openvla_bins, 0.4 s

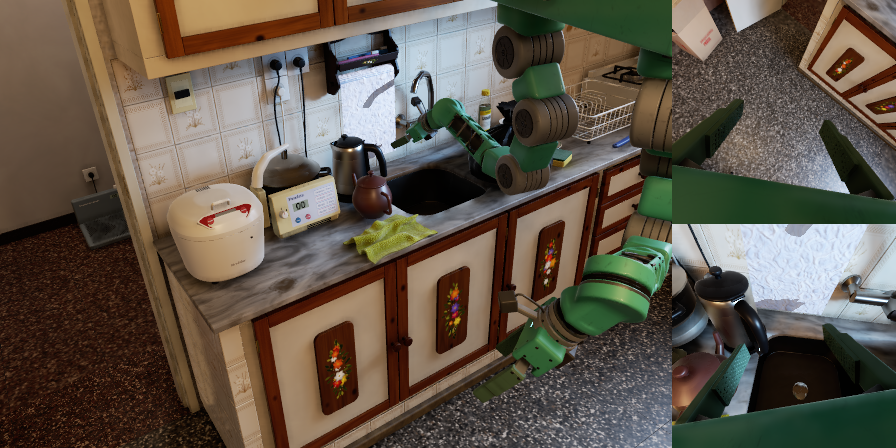R 230 -295 1897, -43 14 89, 65 -63 42, 99. L 250 228 892, -45 60 66, 51 -43 74, 104. Base. Camera 930, -7 -87 -50

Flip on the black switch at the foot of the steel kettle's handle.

done
